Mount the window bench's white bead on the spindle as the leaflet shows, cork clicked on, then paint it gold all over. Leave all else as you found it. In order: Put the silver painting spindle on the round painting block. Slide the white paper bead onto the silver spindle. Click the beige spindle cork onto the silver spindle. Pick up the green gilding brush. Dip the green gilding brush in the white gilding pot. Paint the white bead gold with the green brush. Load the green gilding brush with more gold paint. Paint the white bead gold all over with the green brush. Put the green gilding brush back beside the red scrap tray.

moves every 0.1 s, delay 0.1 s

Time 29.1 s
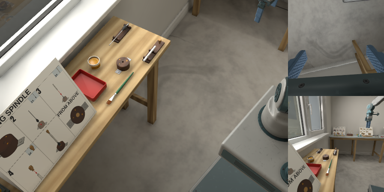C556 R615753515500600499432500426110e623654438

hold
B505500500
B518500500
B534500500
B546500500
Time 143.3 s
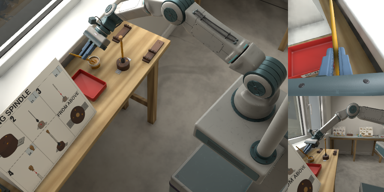C556 R427797496438551441431500572009e525719488

hold
hold
hold
hold
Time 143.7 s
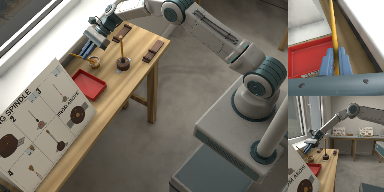C556 R427797496438551441431501572009e525719488

hold
hold
hold
R500484500
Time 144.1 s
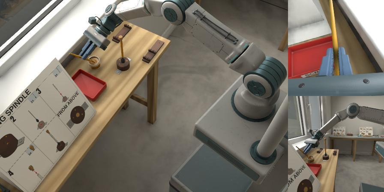C556 R427797496438551441431500572009e525719488

R500469500501499500500
R502463499503497500500
R503469498505494499500
R506477496509490498500
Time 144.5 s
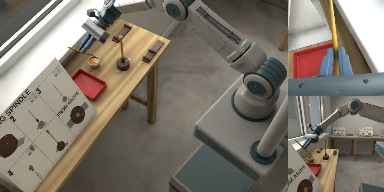C556 R428783496441554440428498569009e526711485

R510485494512487497500
R512489492513485497500
R514491492513485497500
R515491492512485497500
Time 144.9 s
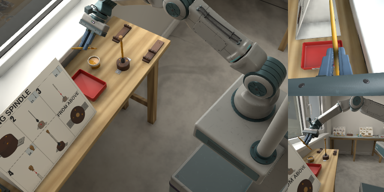C556 R433778493456567441415490552009e525705480

R517492491512485497500
R517493490513484498500
R518493490513484498500
R519493490512485497500
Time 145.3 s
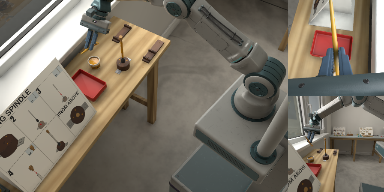C556 R440775489471579446405485528009e525698474

R519493491512485497500
R519493491512484497500
R519493491512484498500
R519493491512485498500
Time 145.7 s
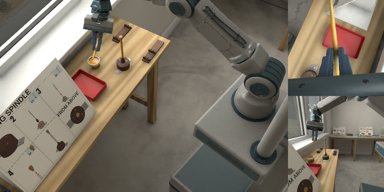C556 R448772485486589456401486503009e527690466

R519493491513485498500
R518493492513484498500
R517493492512484498500e505483476
R517493493512485498500e506483476
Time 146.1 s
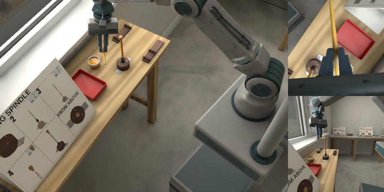C556 R456769481497596471403490478009e530682457

R516493493513485498500
R516493494513485498500
R514493495511485498500
R509495497507491498500
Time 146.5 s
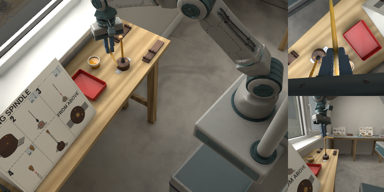C556 R463766479504599488410498456009e534675448

R503498499
hold
hold
hold
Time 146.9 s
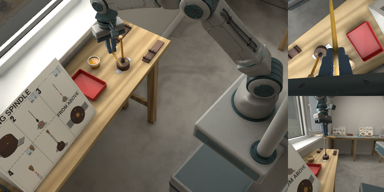C556 R464765478505599491411500454009e534674447

hold
hold
hold
R500500500
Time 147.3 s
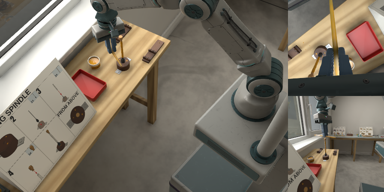C556 R464765478505599491411500454009e534674447

hold
hold
hold
hold
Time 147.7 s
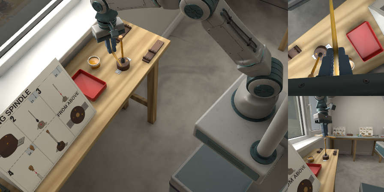C556 R464765478505599491411500454009e534674447

hold
hold
hold
hold
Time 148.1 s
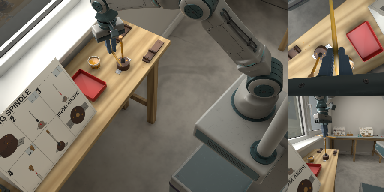C556 R464765478505599491411500454009e534674447

hold
hold
hold
hold
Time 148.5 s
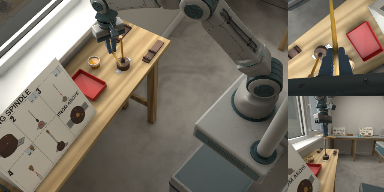C556 R464765478505599491411500454009e534674447

hold
hold
hold
hold
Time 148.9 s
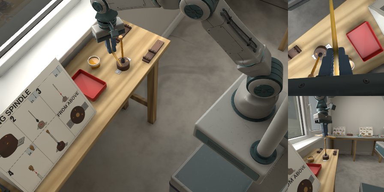C556 R464765478505599491411500454009e534674447

hold
hold
hold
hold
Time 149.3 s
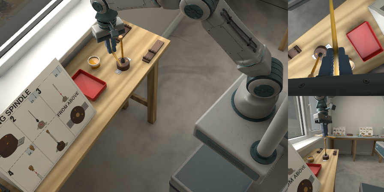C556 R464765478505599491411500454009e534674447

hold
hold
hold
hold
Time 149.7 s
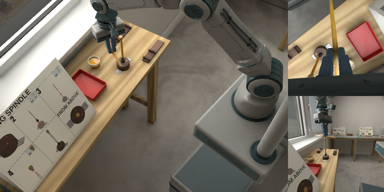C556 R464765478505599491411500454009e534674447

hold
hold
hold
R509511501
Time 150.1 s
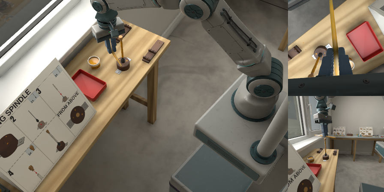C556 R464765478505599491411500454009e534674447

R519523503499500500500
R527530505498500499500
R530530506
R526524506499499499500
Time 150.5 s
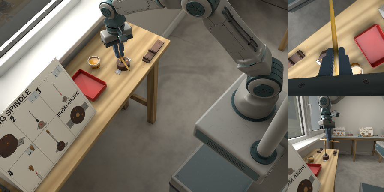C556 R474777480506599489411500454009e536673449

R519514505
R510506502499500500500
R505501501
R503500501
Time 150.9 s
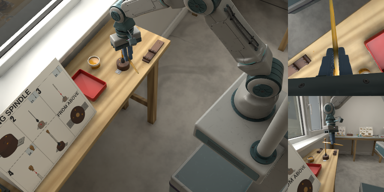C556 R479781481506599488412499453009e538672451

R502500501
R502500501
R503500501
R503500502
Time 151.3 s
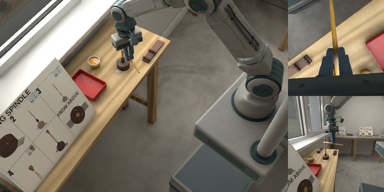C556 R480781482506599488411500453009e538672451

R502501502
R502501501
R503502501
R503503501
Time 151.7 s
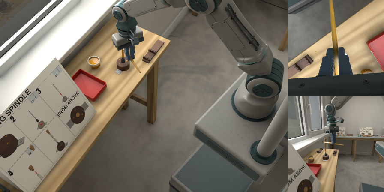C556 R481781482506599488411500453009e538672451

R502503501
R501500501
R501498501
R500496501
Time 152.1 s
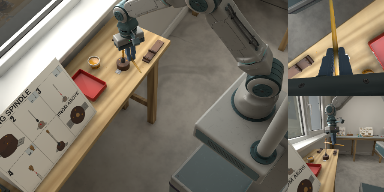C556 R482782482506599488412500453009e538672451

R500496500
R500496500
R501497500
R500500500
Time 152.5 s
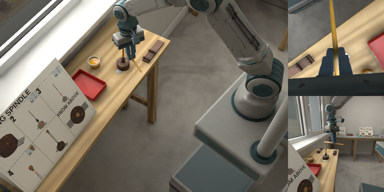C556 R482780483506599488412500453009e539671451

R500503500
R500504500
R500505500
R500506500
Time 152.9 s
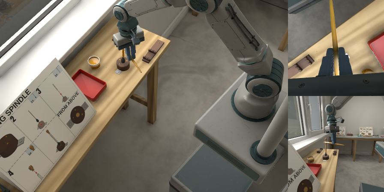C556 R482782482506599488412500453009e538672451

R500507500
R500507500
R500507500
R500507500
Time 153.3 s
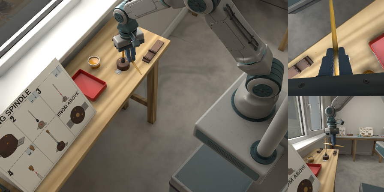C556 R482785482506599488412500453009e537673452

R500506500
R500506500
R500506500
R500507500
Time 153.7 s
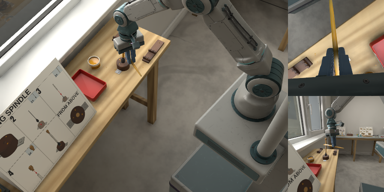C556 R482788482506599488412500453009e536674452

R500507500
R500507500
R500506500
R499506500
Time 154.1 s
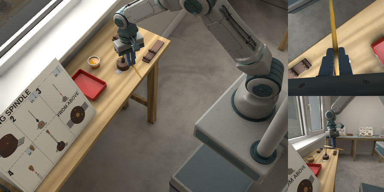C556 R481791482506599488412500453009e535676453

R500507500
R500507499
R500507499
R500507500
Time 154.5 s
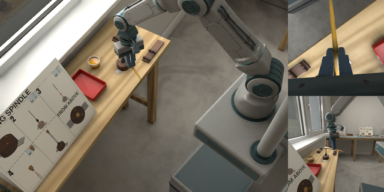C556 R481794482506599488412500453009e533677454

R500507500
R500506500
R500506500
R500506500
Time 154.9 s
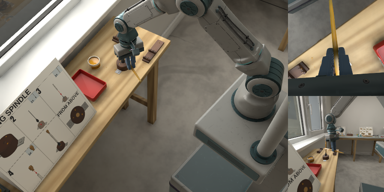C556 R481796482506599488412500453009e532678454

R500507500
R500507500
R499507500
R499506500
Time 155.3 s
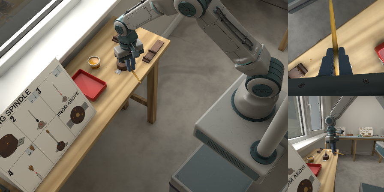C556 R481800482506599488412500453009e531680455

R500506500
R500506500
R500506500
R500504500
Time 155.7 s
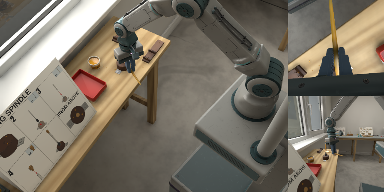C556 R481802482506599488412500453009e529681455

hold
hold
hold
R500502500
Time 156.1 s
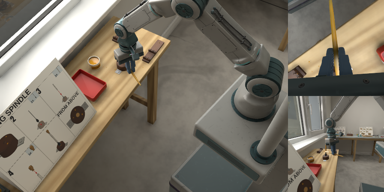C556 R481803482506599488412500453009e529682456

R500504500
R500505500
R500505500
R500505500
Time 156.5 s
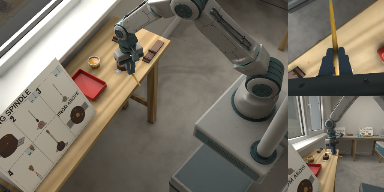C556 R481805482506599488412500453009e528683456

R500504500
R500501500
R500498500
R500496500
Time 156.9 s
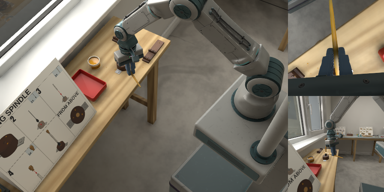C556 R481805482506599488412500453009e528683456

hold
hold
R500502500
R500503500
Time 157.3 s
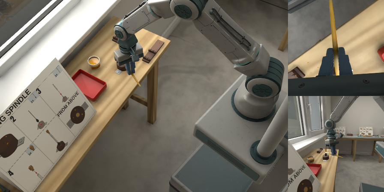C556 R481805482506599488412500453009e528683456

R500503500
R500502500
R500501499
R499500499
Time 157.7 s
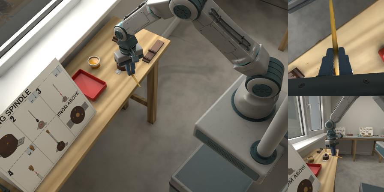C556 R481806482506599488412500453009e528683456

hold
R499500500
R499500499
R498500499
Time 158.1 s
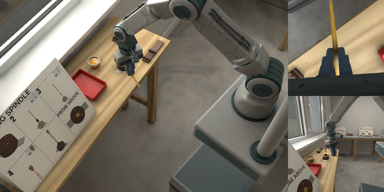C556 R480806482506599488411500453009e528684456

R496498499500501500500
R486493496500508500500
R475487493500515500500
R470480495501517500500
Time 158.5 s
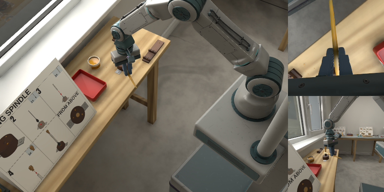C556 R474803480505599487407500464009e526684454

R470474498501516500500
R469466503501516500500
R467462506500518501500
R469459509500518501500
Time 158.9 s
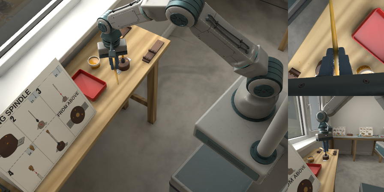C556 R461789481501599488401500488009e525685450

R472459513501518500500
R477462515501517500500
R481466515501516500500
R484469517500517500500
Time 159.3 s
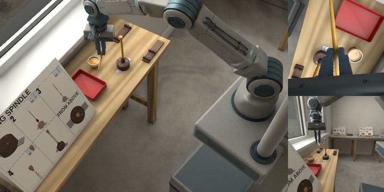C556 R450773487499599489401500514009e523687450

R487473517500517500500
R493485511500511500500
R498494504
hold
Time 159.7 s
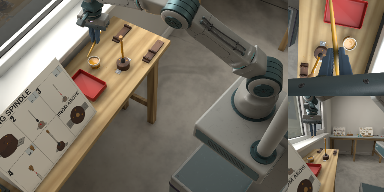C556 R447765491497599490405500530009e522689452

hold
R509510491500492500500
R518519483499485500500
R523522480499483501500
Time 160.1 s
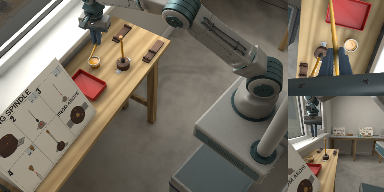C556 R450770488498599489402500519009e524686451

R526522483499483500500
R530524486499483500500
R532524488499483500500
R532520492500483500500
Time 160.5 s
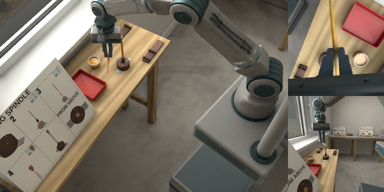C556 R462780481500599487400500494009e529680449

R529516495500483499500
R527512499499483499500
R523509501499484499500
R516504502499490500500
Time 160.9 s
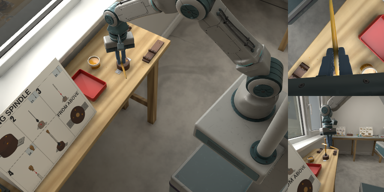C556 R474785480504599487405500469009e533676451

R507501500500496500500
R503500500
R502500501
R502500501
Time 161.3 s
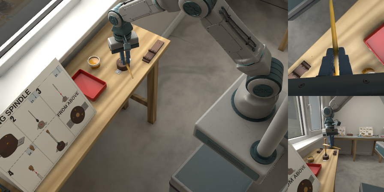C556 R476786480505599487406500466009e534675451

R502500501
R503500501
R503500501
R503500501
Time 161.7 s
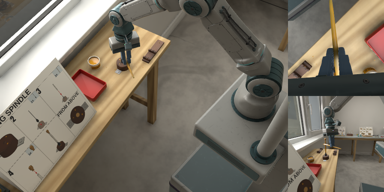C556 R477786481505599487406500466009e535675451

R502501501
R502501501
R502501501
R501499500e499500497
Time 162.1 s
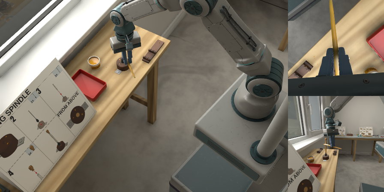C556 R478786481505599487406500466009e535675451

R501497500
R501495500
R501493501
R501493501
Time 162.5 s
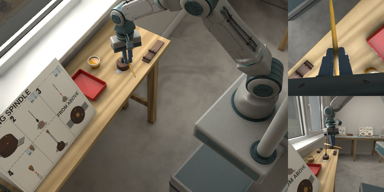C556 R479784481505599487406500466009e535674450

R500495500
R500499500
R500503500
R500506500
